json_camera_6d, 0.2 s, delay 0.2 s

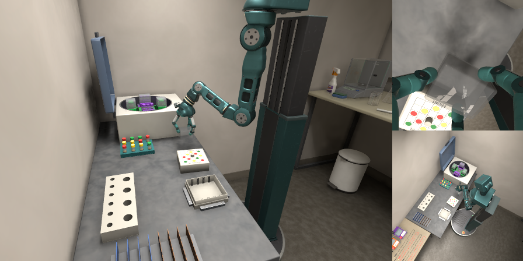R -56 -1 1169, -3 91 42, 98 -6 19, 63, tips 0 -40 152, 35 20 152, -34 20 152. Base. Camera 610, 3 -91 -42
{"arm": {"position": [-0.056, -0.001, 1.169], "rotation": [-0.193, -0.421, 0.886, 0.981, -0.056, 0.187], "gripper": 0.063, "thumb": [0.000, -0.040, 0.152], "index": [0.035, 0.020, 0.152], "middle": [-0.034, 0.020, 0.152]}, "base": [0.000, 0.000, 0.000]}

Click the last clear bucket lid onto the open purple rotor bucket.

{"arm": {"position": [-0.134, -0.098, 1.167], "rotation": [-0.256, -0.412, 0.875, 0.966, -0.087, 0.242], "gripper": 0.048, "thumb": [0.000, -0.024, 0.147], "index": [0.013, 0.007, 0.145], "middle": [-0.013, 0.007, 0.145]}, "base": [0.000, 0.000, 0.000]}
